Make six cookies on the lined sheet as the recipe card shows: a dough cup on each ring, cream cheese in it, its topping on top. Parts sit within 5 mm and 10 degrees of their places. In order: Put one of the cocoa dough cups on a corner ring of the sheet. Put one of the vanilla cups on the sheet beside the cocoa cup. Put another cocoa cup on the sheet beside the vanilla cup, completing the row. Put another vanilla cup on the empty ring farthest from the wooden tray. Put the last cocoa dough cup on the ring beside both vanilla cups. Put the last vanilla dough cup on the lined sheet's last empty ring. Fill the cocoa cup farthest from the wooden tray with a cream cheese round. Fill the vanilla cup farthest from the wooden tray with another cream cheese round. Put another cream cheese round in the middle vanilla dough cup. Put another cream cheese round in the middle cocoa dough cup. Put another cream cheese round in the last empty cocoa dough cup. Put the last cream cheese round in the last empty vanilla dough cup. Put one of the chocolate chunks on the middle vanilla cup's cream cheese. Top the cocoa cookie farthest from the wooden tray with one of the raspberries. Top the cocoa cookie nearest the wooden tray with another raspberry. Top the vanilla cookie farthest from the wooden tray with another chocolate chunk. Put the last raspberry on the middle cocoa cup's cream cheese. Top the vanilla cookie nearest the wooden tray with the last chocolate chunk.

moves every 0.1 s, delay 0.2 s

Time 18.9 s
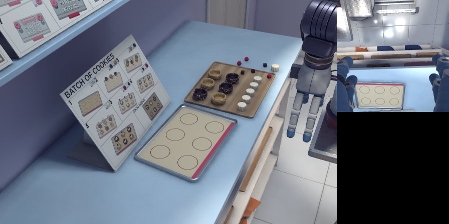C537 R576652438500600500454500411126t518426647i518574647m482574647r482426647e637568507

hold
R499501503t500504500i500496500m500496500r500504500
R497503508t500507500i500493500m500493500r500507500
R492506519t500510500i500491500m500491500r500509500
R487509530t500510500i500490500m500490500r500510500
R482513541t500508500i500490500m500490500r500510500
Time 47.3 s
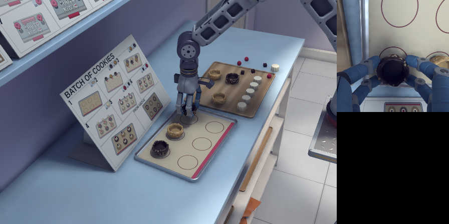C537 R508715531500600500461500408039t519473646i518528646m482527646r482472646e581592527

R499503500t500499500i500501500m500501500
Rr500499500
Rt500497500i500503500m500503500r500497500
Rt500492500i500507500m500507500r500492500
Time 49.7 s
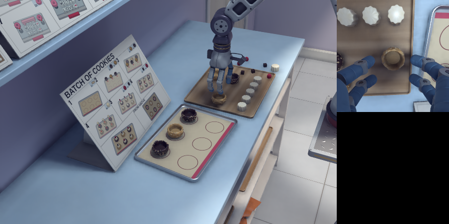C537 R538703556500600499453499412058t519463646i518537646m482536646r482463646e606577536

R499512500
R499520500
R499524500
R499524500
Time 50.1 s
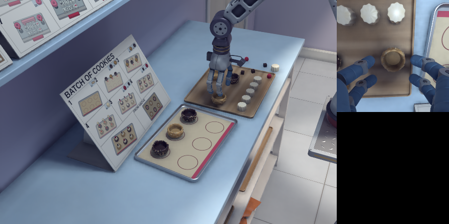C537 R538707556500600500453500412058t519463646i518537646m482536646r482463646e603579537

R500520500t500501500i500499500m500499500r500501500
R500514500t500505500i500495500m500495500r500505500
R500509500t500508500i500492500m500492500r500508500
R500504500t500510500i500489500m500489500r500511500
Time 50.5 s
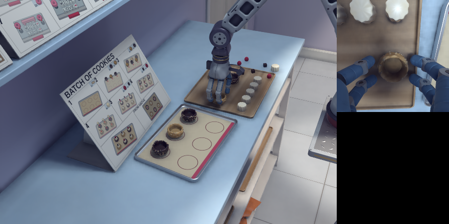C537 R537716556500600499453500412055t519465646i518536646m482535646r482464646e598582538

R500502500i500492500m500493500r500508500
R500501500t500503499i500495499m500495499r500505499
Rt500505499i500491498m500491498r500509498
Rt500508498i500487497m500488497r500512497
R500500500i500488497
R500495500
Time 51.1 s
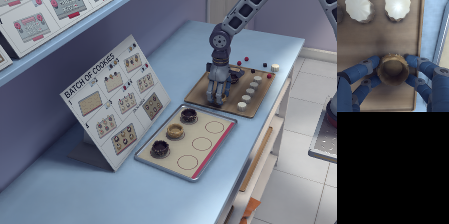C537 R537717556500600500453500412038t519473646i518527646m482527646r482473646e597582538

R500487500
R499473497
R497463492
R491460480
R486465468
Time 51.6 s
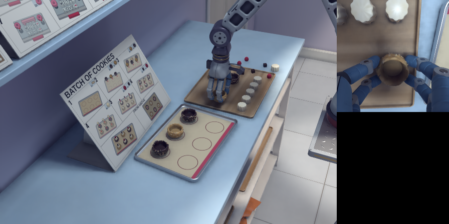C537 R537710555500600500453499412038t519473646i518527646m482527646r482473646e603579536

R482475456
R481486451
R479494449
R479498449
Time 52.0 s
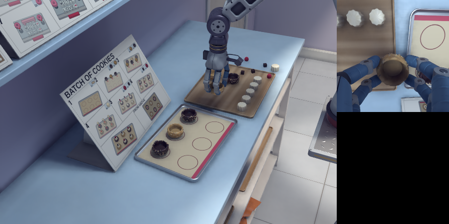C537 R531697541500600500453500412038t519473646i518527646m482527646r482473646e605577528

R478500448
R479501448
R479500448
R479500448
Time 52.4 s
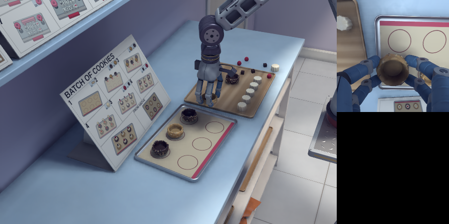C537 R523696520500600500453500412038t519473646i518527646m482527646r482473646e600579521

R479501448
R479503449
R479505449
R479507450
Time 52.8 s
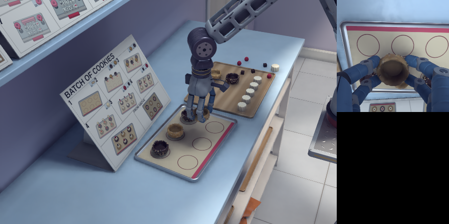C537 R515697499500600500453500412038t519473646i518527646m482527646r482473646e593584512

R481511454
R484515461
R490515474
R495513487
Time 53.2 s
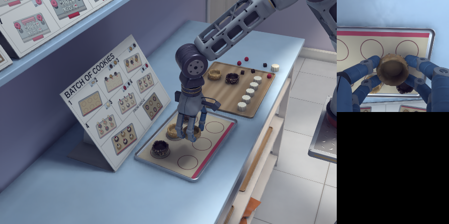C537 R507700480500600500453500412038t519473646i518527646m482527646r482473646e585591502

R498508496
hold
hold
hold
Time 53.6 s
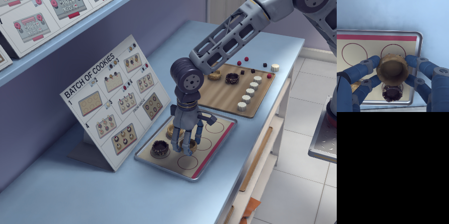C537 R504705475500600500453500412038t519473646i518527646m482527646r482473646e582594500

R500507500
R500516500
R500524500
R500525500t500506499i500492498m500492498r500508498
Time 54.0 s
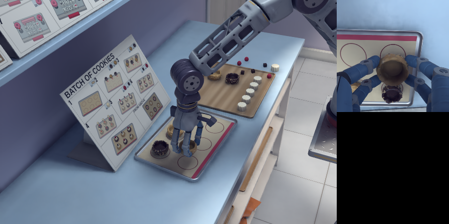C537 R504708475500600500453500412038t519473646i518527646m482527646r482473646e581595500

R500520500t500502499i500497499m500497499r500503499
R500513500t500499500i500501500m500501500r500499500
R500506500
R500504500t500499500i500501500m500501500r500499500
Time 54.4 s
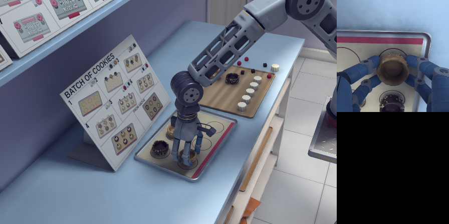C537 R504716475500600500453500412040t519472646i518528646m482528646r482472646e578598499

Rt500499500m500501500r500499500
Rt500497500i500503500m500503500r500497500
Rt500493500i500507500m500507500r500493500
R500499500i500507500m500507500r500493500
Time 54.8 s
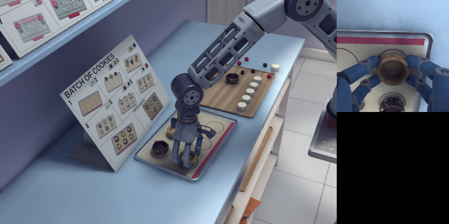C537 R504717475500600500453500412044t519470646i518530646m482529646r482470646e578598499

R500494500
R500486501m500503500
R502472504
R504462509t499499500
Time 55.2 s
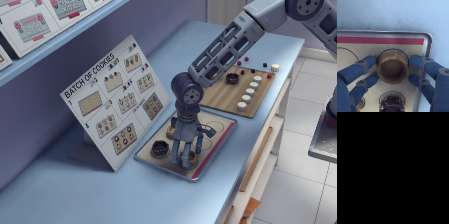C537 R505714475500600500453500412056t519464646i518536646m482536646r482463646e579597499

R510460521
R515466534
R520477545
R522488550
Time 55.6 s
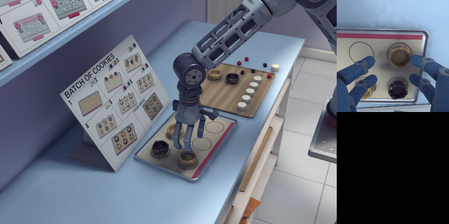C537 R508700483500600500453499412057t518463646i518536646m482537646r482463646e587589505

R523496553
R523498553
R523500553
R524500552
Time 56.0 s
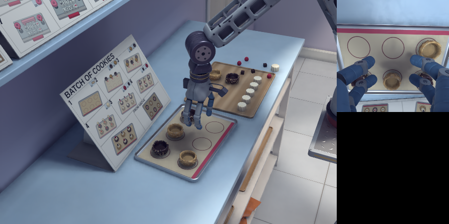C537 R517696503500600499453499412057t518463646i518536646m482537646r482463646e596582515

R524500552
R523500552
R523500553
R523500553
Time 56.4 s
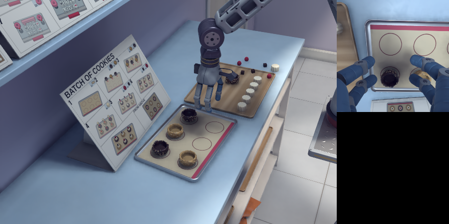C537 R526696525500600499453499412057t518463646i518536646m482537646r482463646e603577523

R523500553
R523500552
R523500552
R524501553
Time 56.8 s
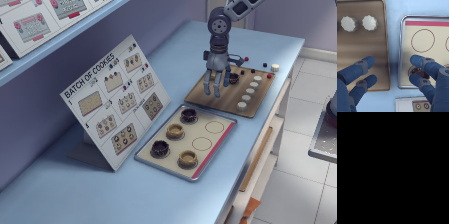C537 R536696546500600499453499412057t518463646i518536646m482537646r482463646e609575531

R523501553
R523502552
R523503552
R523506552
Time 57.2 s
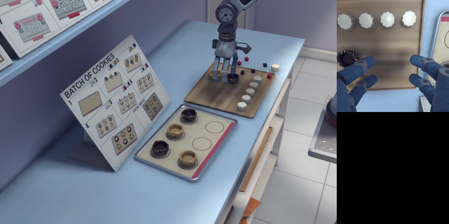C537 R545697567499600499453499412057t518463646i518536646m482537646r482463646e613574539

R521509548
R518512541
R512513528
R507512515
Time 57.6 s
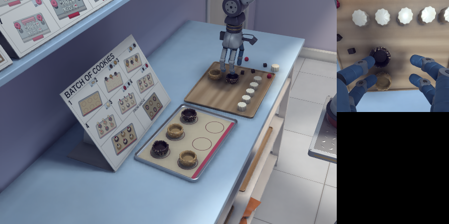C537 R554700586500600499453499412057t518463646i518536646m482537646r482463646e614576547

R503507505
hold
R500501500501500500500
hold
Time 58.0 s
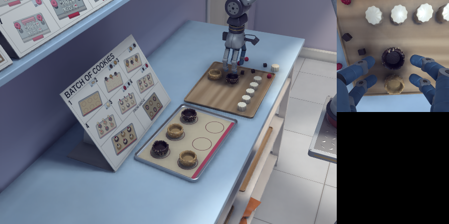C537 R555703590500600499453499412057t518463646i518536646m482537646r482463646e613577550

hold
R499505500
R499511500
R499519500
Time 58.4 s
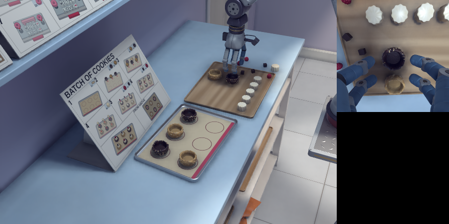C537 R555704591500600500453500412057t518463646i518536646m482537646r482463646e613577550

R499524500
R499524500
R499520500t500501500i500498500m500499500r500502500
R500513500t500505500i500495500m500495500r500505500
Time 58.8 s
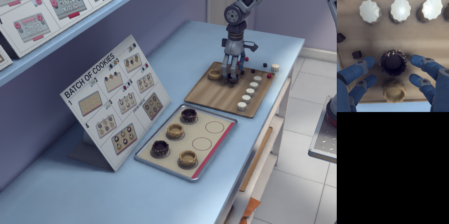C537 R555713591500600500453500412057t518463646i518536646m482537646r482463646e608580553

R500509500t500508500i500492500m500492500r500508500
R500504500t500510500i500490500m500489500r500510500
R500503500i500493500m500493500
Rt500503499i500495499m500496499r500505499
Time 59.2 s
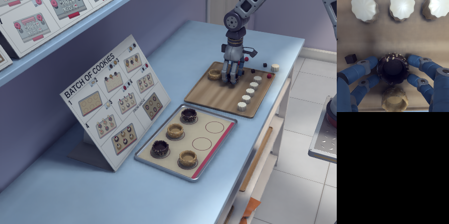C537 R555717591500600500453500412043t518471646i518530646m482529646r482470646e605582555

Rt500506499i500491498m500491498r500508498
Rt500508498i500487497m500488497r500511497
R500500500i500488497
R500494500
R500486499
R499473497
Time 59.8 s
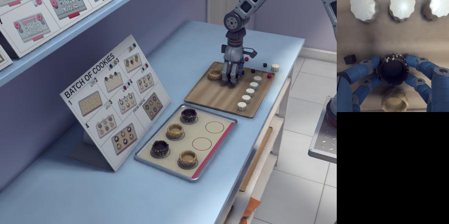C537 R555716590500600500453500412039t518472646i518527646m482527646r482473646e606582555

R496463491
R491460479
R486465466
R482476455
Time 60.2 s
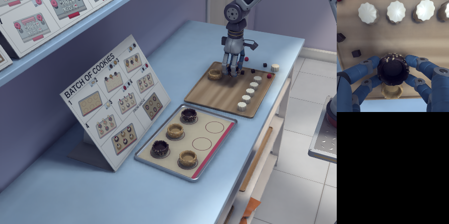C537 R553703587499600500453500412039t518472646i518527646m482527646r482473646e612577548

R480486450
R479495447
R479499447
R479500447
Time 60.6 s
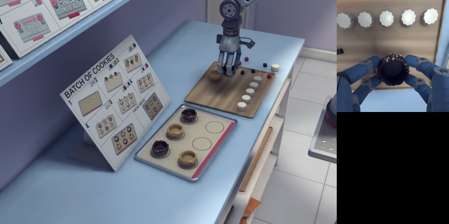C537 R546696567500600501453500412039t518472646i518527646m482527646r482473646e614574538

R479500447
R479500447
R478500447
R479500447
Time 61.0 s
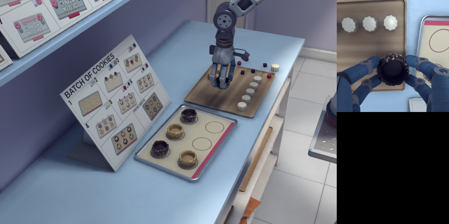C537 R537696546500600501453501412039t518472646i518527646m482527646r482473646e610575531

R479500447
R479501447
R478502448
R479504448
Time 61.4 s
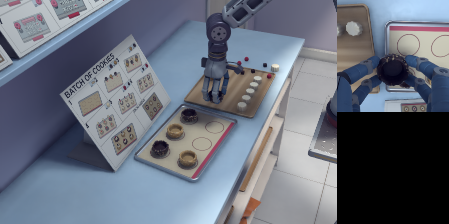C537 R529697524500600501453501412039t518472646i518527646m482527646r482473646e605577523

R480507448
R481512452499500500500
R484515460
R489516474
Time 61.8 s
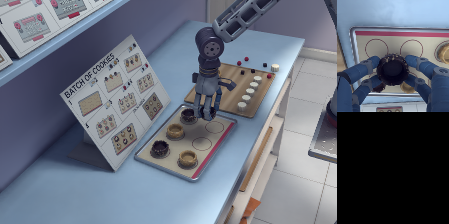C537 R521699504500600501453501412039t518472646i518527646m482527646r482473646e597581515

R495513487
R498508496
hold
R500500500
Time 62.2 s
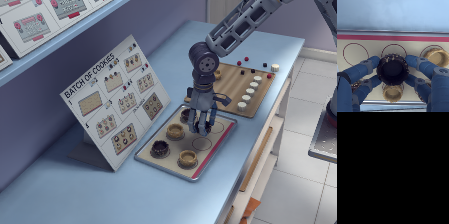C537 R518705496500600500453500412039t518472646i518527646m482527646r482473646e592585511

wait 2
R499508500
R498516500
R499524500
R500525500t500506498i500492498m500492498r500508498
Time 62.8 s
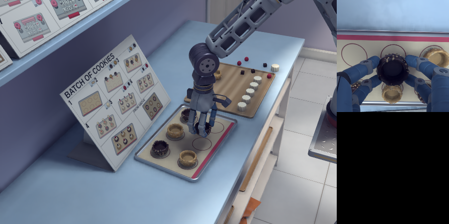C537 R517707496500600500453500412039t518472646i518527646m482527646r482473646e590586511

R500521500t500502499i500497499m500497499r500503499
R500513500t500499500i500501500m500501500r500499500
R499506500
R500503500t500499500i500501500m500501500r500499500
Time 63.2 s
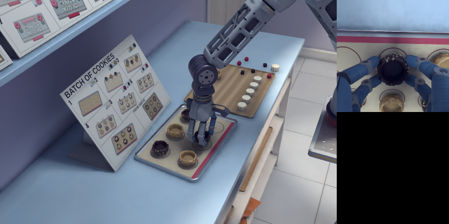C537 R517716496500600500453500412040t518471646i518528646m482528646r482472646e586589510

Rt500499500m500501500r500499500
Rt500497500i500503500m500503500r500497500
Rt500494500i500508500m500507500r500492500
R500499500t500494500m500507500
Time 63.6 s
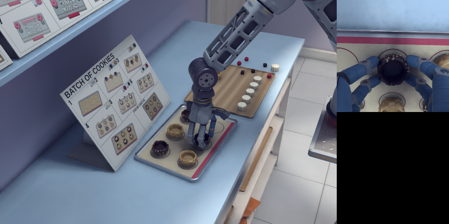C537 R517717496500600500453500412044t518470646i518529646m482529646r482471646e585589510

R500494500
R500486501
R501472504
R502461510
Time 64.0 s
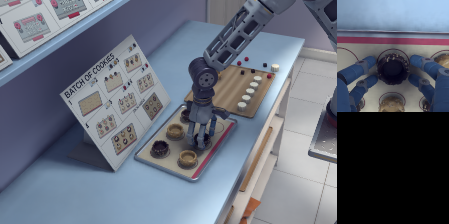C537 R517715496500600500453500412057t518464646i518537646m482536646r482464646e587588510

R505460524
R508466538
R510478550
R511488554
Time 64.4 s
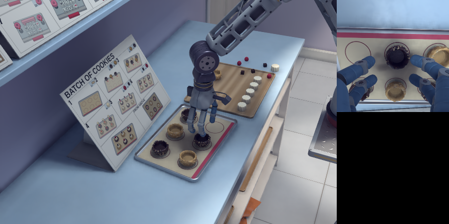C537 R518701503500600500453500412057t518463646i518537646m482536646r482463646e596582515

R512497557
R512498557
R512500558
R512500557
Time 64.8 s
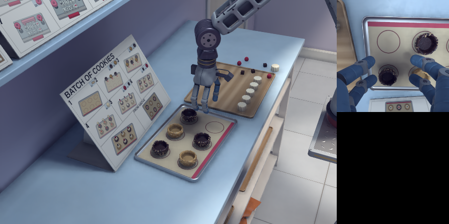C537 R523696525500600499453499412057t518463646i518537646m482536646r482463646e601578525

R512500557
R511500557
R511501557
R512501557
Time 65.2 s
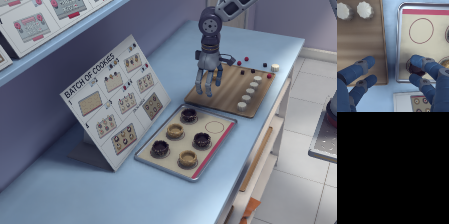C537 R528696548500600499453499412057t518463646i518537646m482536646r482463646e603578534

R512501557
R512501557
R512503557
R512505556
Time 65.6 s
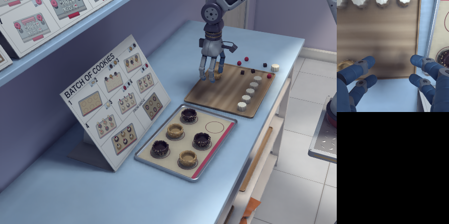C537 R532697571500600499453499412057t518463646i518537646m482536646r482463646e604579543

R510509553
R509512546
R506513531
R503512516
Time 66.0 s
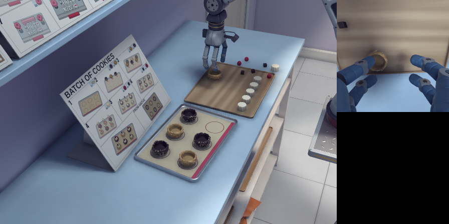C537 R537699593500600499453499412057t518463646i518537646m482536646r482463646e603583553

R501508506
hold
hold
hold
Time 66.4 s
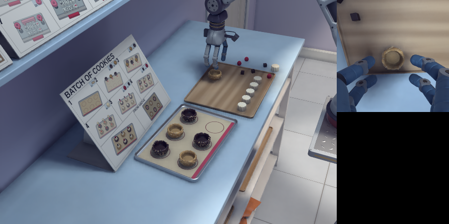C537 R538703600500600499453499412057t518463646i518537646m482536646r482463646e601585556

R500505499
R499511499
R499520499
R499524499
R499524500
